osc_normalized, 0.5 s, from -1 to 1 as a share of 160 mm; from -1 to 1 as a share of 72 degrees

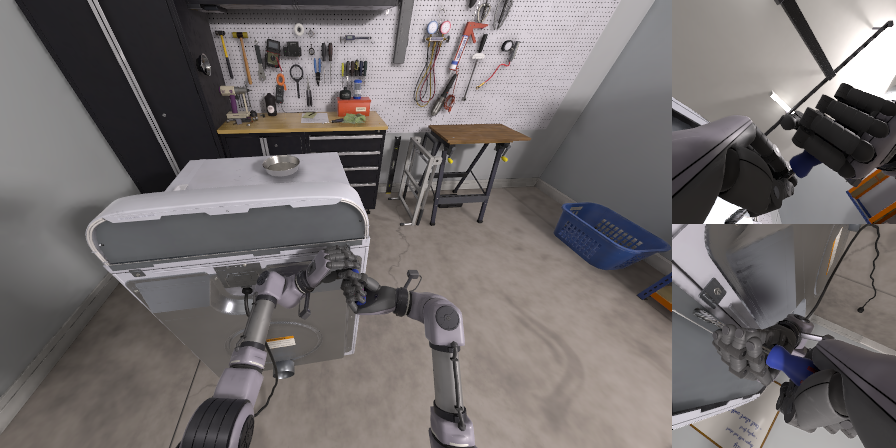R 581 -18 950, 25 72 65, 6 66 -75, 0, tips 22 63 107, 21 40 69, 5 37 64, -11 34 56, -27 36 53. L 639 -56 904, 18 -98 -3, -1 3 -100, 0, tips 14 -45 122, 21 -50 125, 5 -47 124, -11 -49 122, -30 -57 108. Base. Head 0 40. Camera 244 -2 1385, 76 0 -64, 0 -100 0

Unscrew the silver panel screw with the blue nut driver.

[-0.011, 0.068, -0.097, -0.252, -0.034, -0.004, 1.00, 0.000, 0.000, 0.000, 0.000, 0.000, 0.000, 0.000, -0.022, -0.018, 0.000, 0.000, 0.000, 0.000, 0.000, 0.000, 0.000, 0.000, 0.000, 0.000, 0.000, 0.000, 1.00, 0.000, 0.000, 0.000, 0.000, 0.000, 0.000, 0.000, 0.000, 0.000, 0.000, 0.000, 0.000, 0.000, 0.000, 0.000, 0.000, 0.000, 0.000, 0.000, 0.000]
